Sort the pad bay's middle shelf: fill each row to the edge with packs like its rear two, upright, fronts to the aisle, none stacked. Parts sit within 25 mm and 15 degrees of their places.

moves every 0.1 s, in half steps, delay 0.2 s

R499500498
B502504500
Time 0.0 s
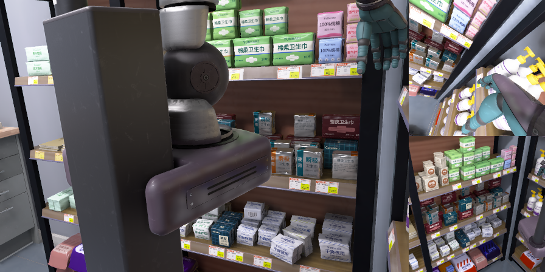C515 R586519431500600500571500571096t515488623i521606624m504606625r487607622l472604602e493427388

B507513498
B514525497
B520536495
B525545494
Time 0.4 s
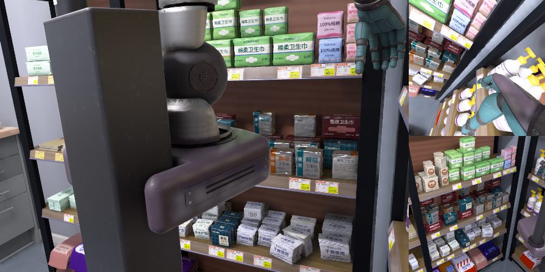C515 R585519435500600500571500570096t515488623i521606624m504606625r487607622l472604602e492427393

B529551493
B530553494
B529551494
B526547494
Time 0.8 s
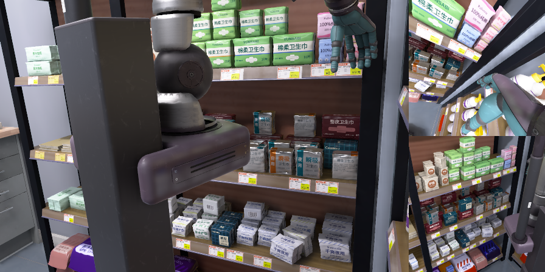C515 R579519458500600500572500569096t515488623i521606624m504606625r487607622l472604602e485427417

R500498494 B522540494
B517530496
B511518498
B504507499
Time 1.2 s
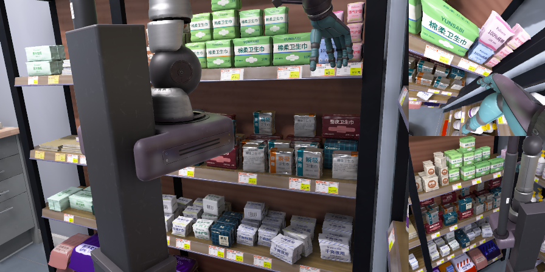C515 R574519477500600500574500568096t515488623i521606624m504606625r487607622l472604602e480427436

hold
hold
hold
hold
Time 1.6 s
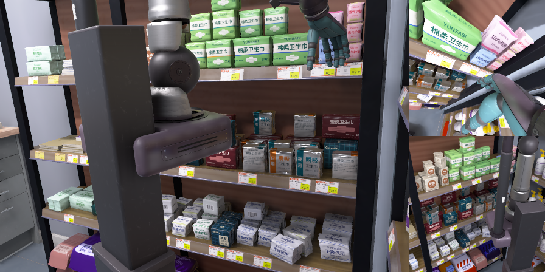C515 R575519477500600500574500567096t515488623i521606624m504606625r487607622l472604602e480427438

hold
hold
hold
hold
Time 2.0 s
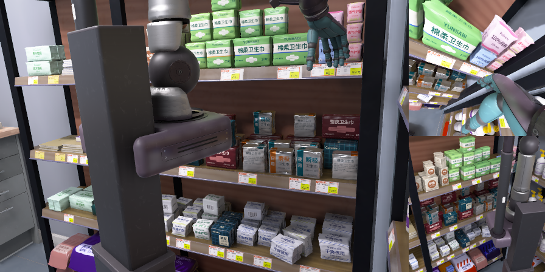C515 R574519478500600500574500568096t515488623i521606624m504606625r487607622l472604602e480427438

R499502498
R499508498e500508500
R499518498e500520500
R499530498e500532500
R500540497e500542500
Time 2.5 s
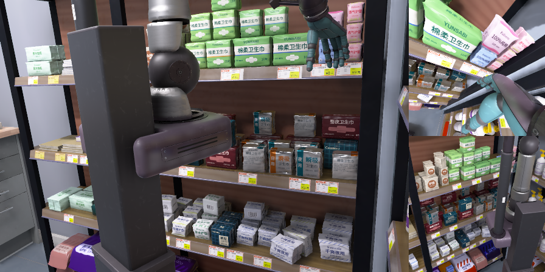C515 R574520478500600500574500568096t515488623i521606624m504606625r487607622l472604602e480428438

R500550497e500548500
R499558498e504552502
R499562498e504552502
R499558498e503552500
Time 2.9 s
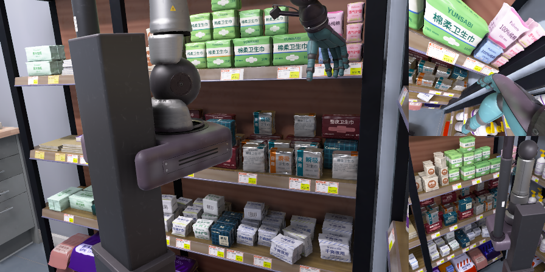C515 R574528478500600500574500568096t515488623i521606624m504606625r487607622l472604602e480436439

R500554497e500552500
R500550497e500552500
R499552498e500552500
R499550498e500552500
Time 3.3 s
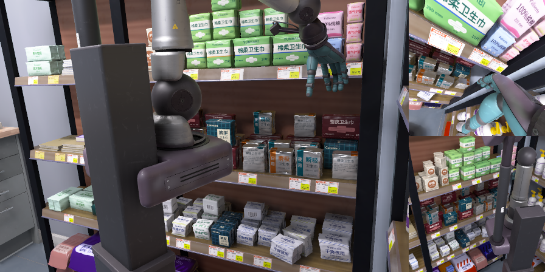C515 R574538478500600500574500568096t515488623i521606624m504606625r487607622l472604602e481445439

R499552498e500552500
R499550498e500552500
R499550498e500552500
R499548498e500552500
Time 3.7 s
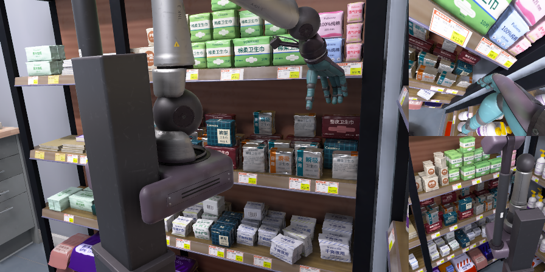C515 R574547478500600500574500568096t515488623i521606624m504606625r487607622l472604602e481453439

R500550497e500552500
R502550499e500552500
R500554500e501554502
R500552500e500554500
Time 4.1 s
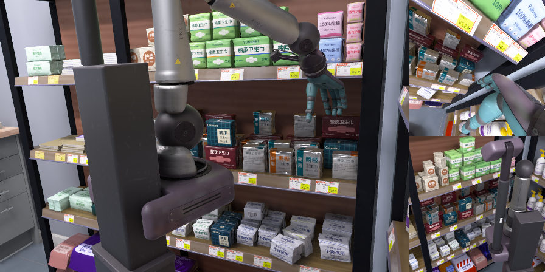C515 R574556478500600500574500568096t515488623i521606624m504606625r487607622l472604602e481462439

R499552498e499554498
R500552497e499554498
R500552497e499554498
R499554498e500554500
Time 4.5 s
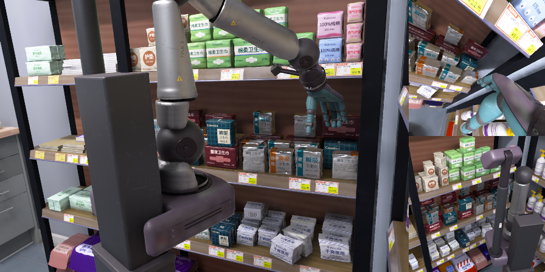C515 R574565478500600500574500568096t515488623i521606624m504606625r487607622l472604602e481471439

R499552498e500554500
R499554498e500554500
R499554498e500554500
R499552498e500554500
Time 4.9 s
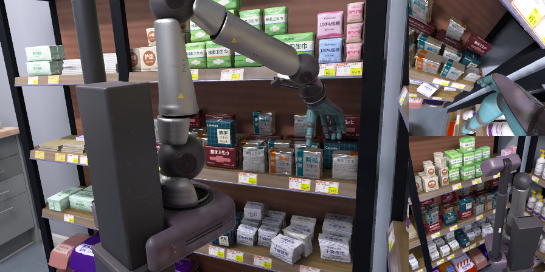C515 R574574478500600500574500568096t515488623i521606624m504606625r487607622l472604602e481480439

R499550498e500554500
R499546498e497554500
R499538498e493552498
R500528500e496540498
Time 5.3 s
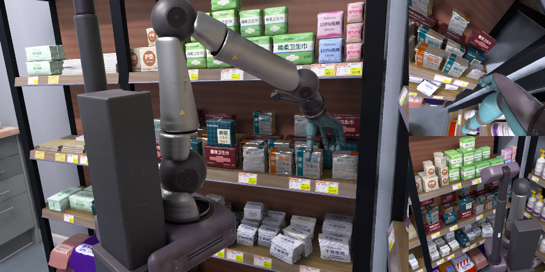C515 R574583478500600500574500568096t515488623i521606624m504606625r487607622l472604602e481489439

R502518499e497524500
hold
R499504498
hold
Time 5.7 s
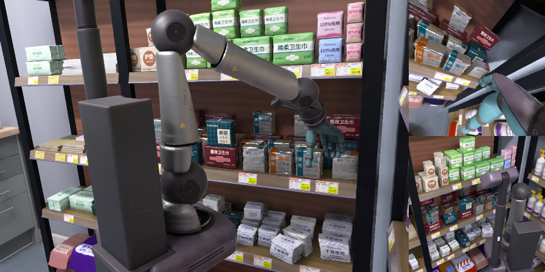C515 R574586478500600500574500568096t515488623i521606624m504606625r487607622l472604602e480495438

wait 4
R501500502501498502500
R501498504501496504500
R501496507501494507500
R502494509501492510500
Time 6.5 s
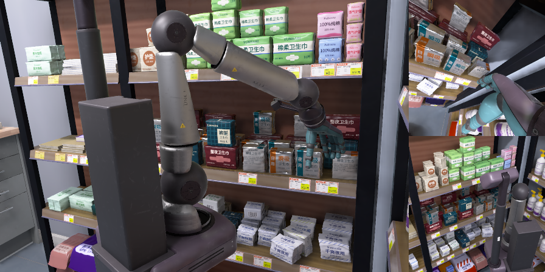C515 R574586478499600500573500568096t515488623i521606624m504606625r487607622l472604602e481495439

R502492511502490511500e526502499
R503490513506488513500e533502495
R505486515507486515500e536502490
R503480516510484518500e539504487
